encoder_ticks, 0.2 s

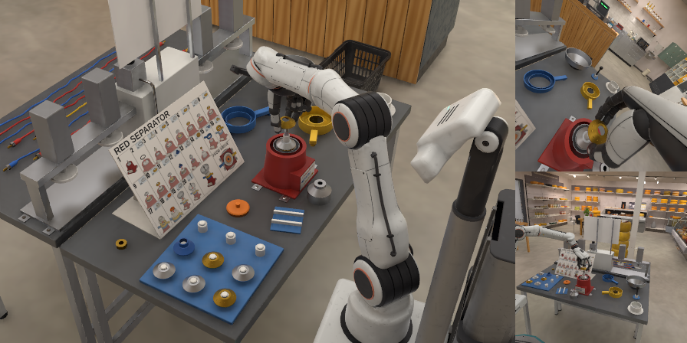R joints 40 19 89 -57 70 59, 476 -492 987, -1 1 -100, -21 -98 0, 53, tips 22 28 177, 33 102 178, 9 103 178, -14 60 82, -31 59 74. Torso joints 424. Base. Camera -19 950 2086, 29 -71 -65, -93 -38 0
2504,2264,3056,1394,2848,2717,53,22,28,177,33,102,178,9,103,178,-14,60,82,-31,59,74,424,0,0,2048

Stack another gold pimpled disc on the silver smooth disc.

2505,2269,3058,1385,2842,2730,38,22,35,176,33,100,177,9,99,177,-15,60,81,-30,58,74,424,0,0,2048
